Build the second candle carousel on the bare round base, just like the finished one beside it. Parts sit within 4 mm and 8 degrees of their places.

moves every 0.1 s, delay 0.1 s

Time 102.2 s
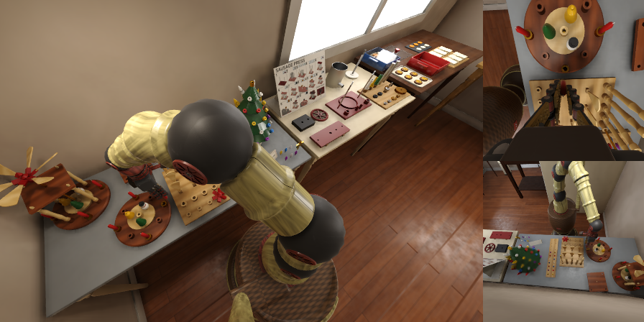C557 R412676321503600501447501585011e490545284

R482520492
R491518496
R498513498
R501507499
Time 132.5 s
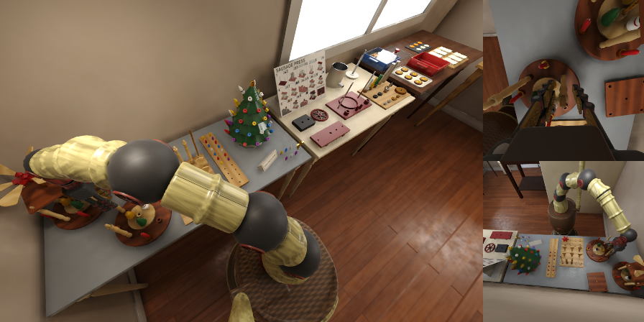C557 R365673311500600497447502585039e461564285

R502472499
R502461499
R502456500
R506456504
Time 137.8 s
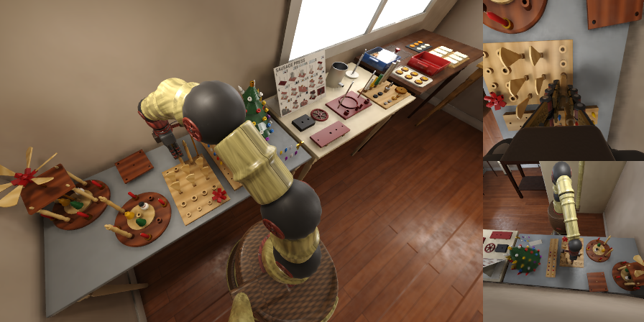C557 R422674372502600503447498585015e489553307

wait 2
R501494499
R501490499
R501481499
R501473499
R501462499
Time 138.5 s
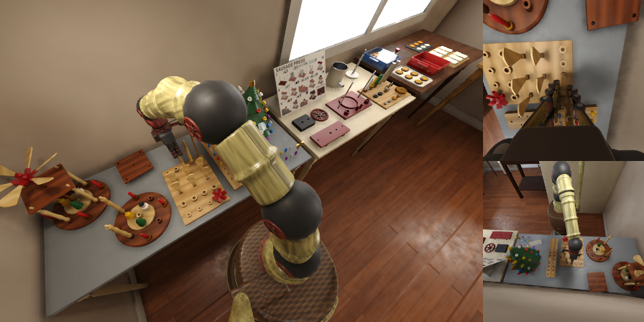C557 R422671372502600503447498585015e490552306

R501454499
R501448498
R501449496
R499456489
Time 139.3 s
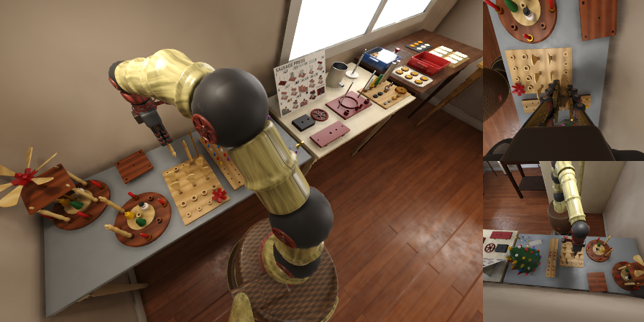C557 R420640365502600503447498585015e496542296

R488505446
R488508443498500501500
R488508442
R488509442
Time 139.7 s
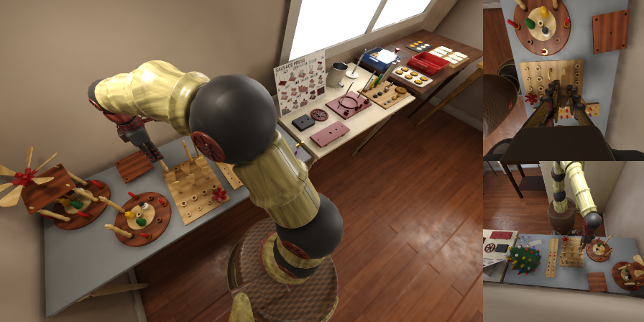C557 R415642344502600503447498585015e498539287

R488509442498500500500
R487509443
R488510445
R489514450
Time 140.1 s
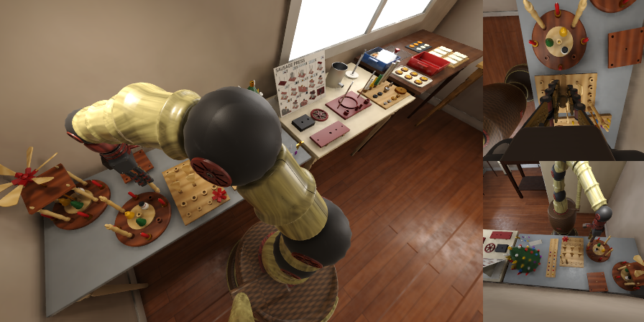C557 R410646324502600502447499585015e497538279

R491518456498500501500
R493523465
R495526475
R498526486
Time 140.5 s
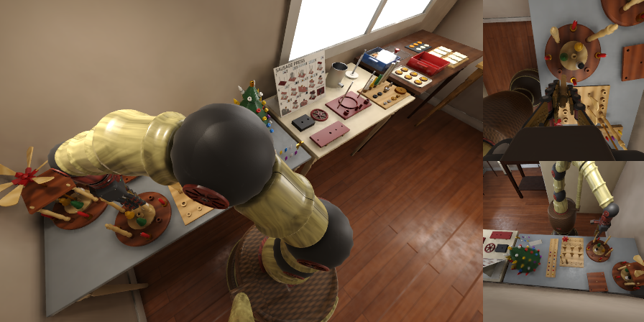C557 R405654303501600501447500585015e495539275

R500521494
R501513498
R502507499
R501502500
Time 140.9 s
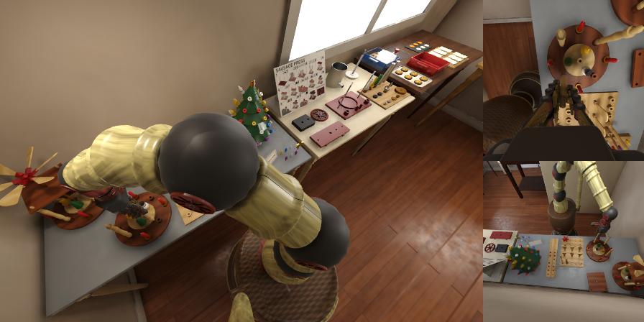C557 R404663299502600500447501585015e491542275

hold
hold
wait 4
R502499500
R504500501
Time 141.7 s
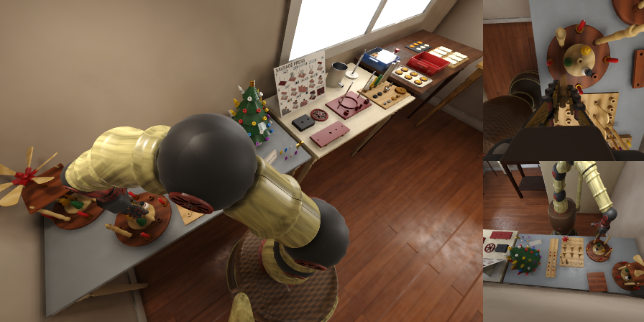C557 R404665299501600500447501585015e491542275

R506500502499500499500
R506500502
R506501503
R506501502
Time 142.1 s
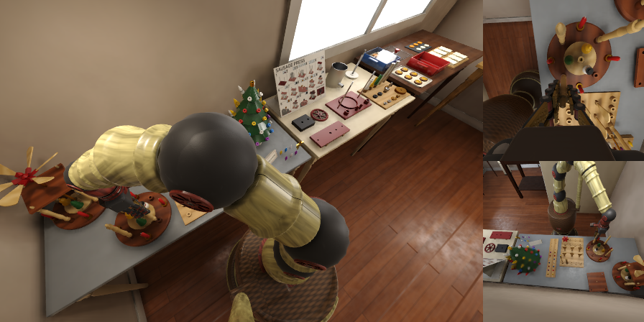C557 R405665300502600499447502585015e491542275

R505501502
R503502501
R502503500
R501503499
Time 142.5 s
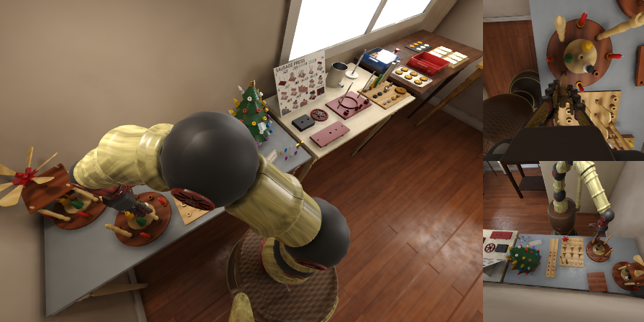C557 R407667301502600499447502585015e491542276

R502503499
R502503500
R502503500499500500500
R502503500499500501500
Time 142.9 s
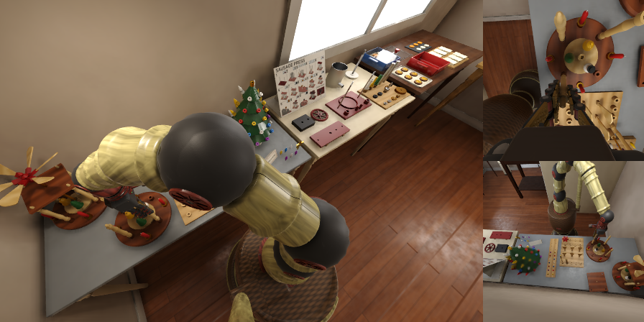C557 R407668301502600499447502585015e491543276

R502503500
R502503500
R502503500
R502503500
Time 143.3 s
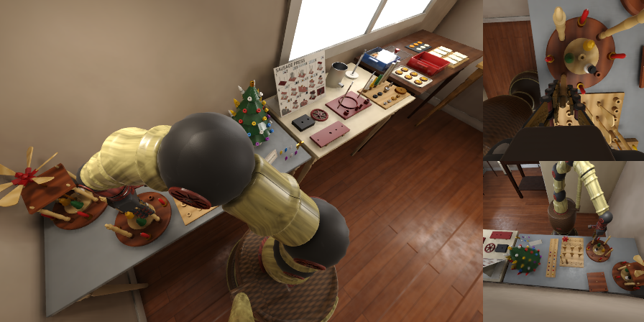C557 R407671301501600498447502585015e490543276

R502503500499500501500
R502503500
R502502500
hold
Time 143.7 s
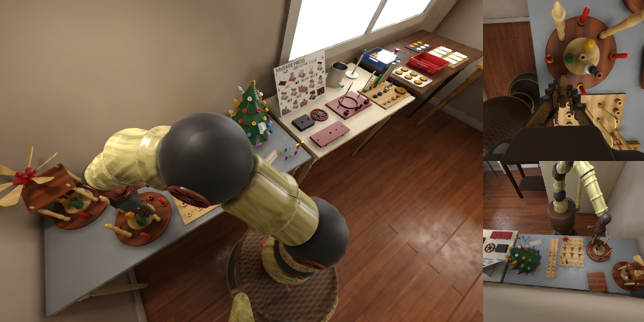C557 R407672302500600497447502585015e490543277

R501498499
hold
hold
hold
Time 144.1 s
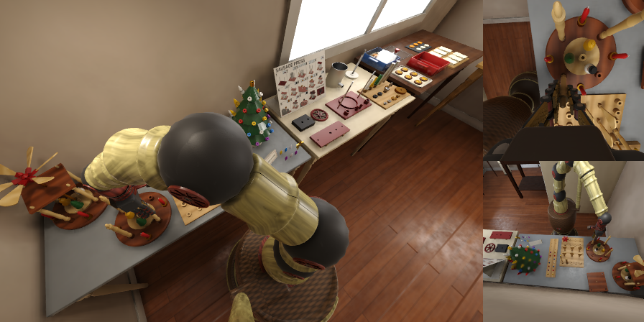C557 R407672302500600497447502585015e490543277

hold
hold
R502498499500500500525
hold
hold
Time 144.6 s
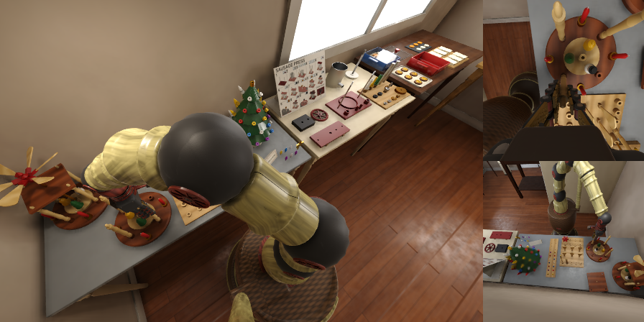C557 R407672301500600498447502585015e490543277

hold
hold
hold
hold
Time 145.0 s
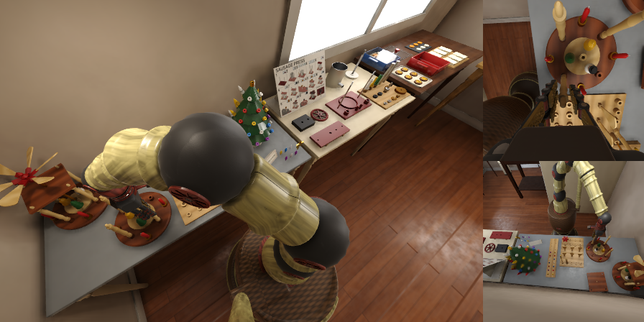C557 R407672301500600498447502585030e490543277

hold
hold
hold
R501495500
R501490500
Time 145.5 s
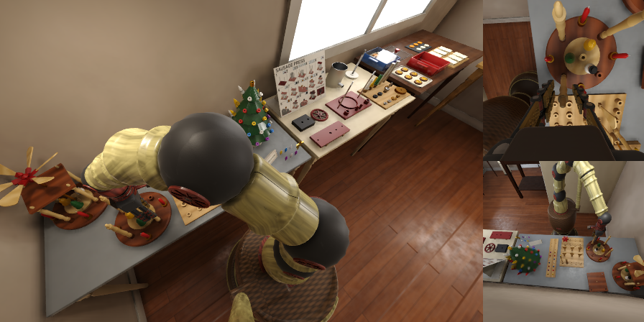C557 R407672301501600497447503585040e490543277

R501481500
R502474499
R502464499
R502458500
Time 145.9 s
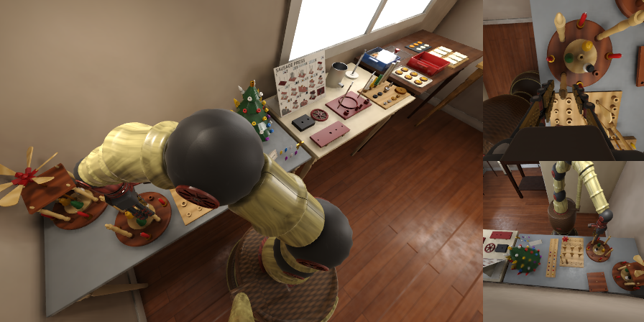C557 R408665301500600497447502585040e493541276

R502456505
R505460512
R508469522
R511478532
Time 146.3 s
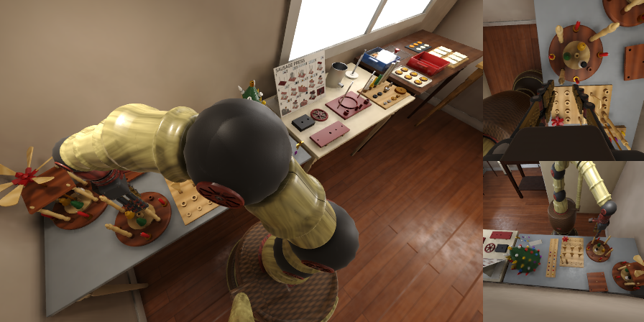C557 R408650304500600498447502585040e499537275

R514489543501500499500
R517496551
R519502555
R519502557
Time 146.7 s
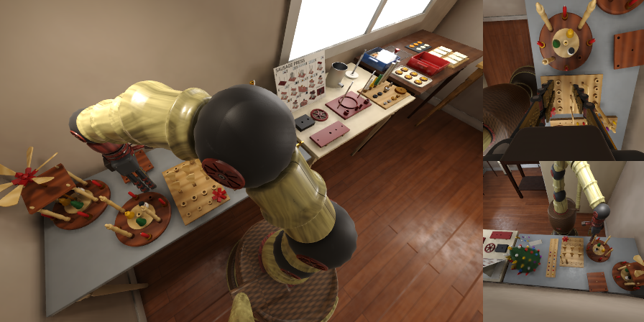C557 R414645323501600497447503585040e501537279

R519502557502500500500
R519503557
R519503557
R519503557502500499500
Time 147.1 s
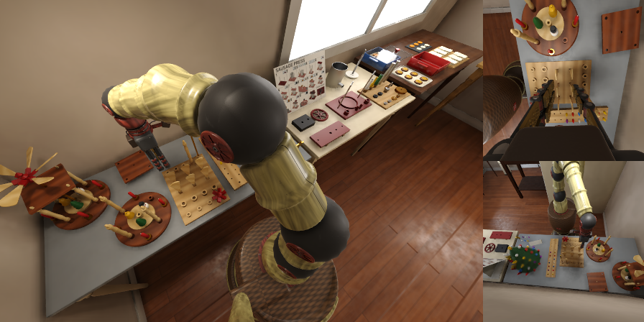C557 R421646346501600498447502585040e500539288

R518502557
R518503554
R516506548
R513509539
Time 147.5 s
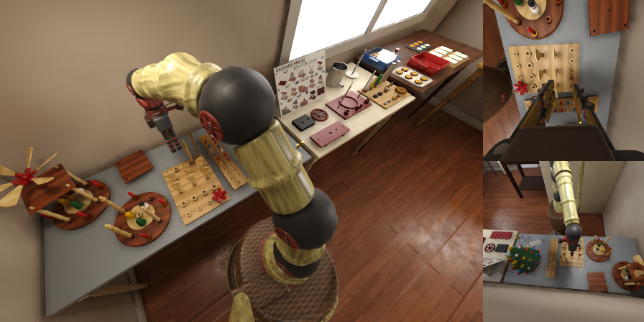C557 R427648366502600499447502585040e499543298

R509509528
R507509518
R504507508
R502505502
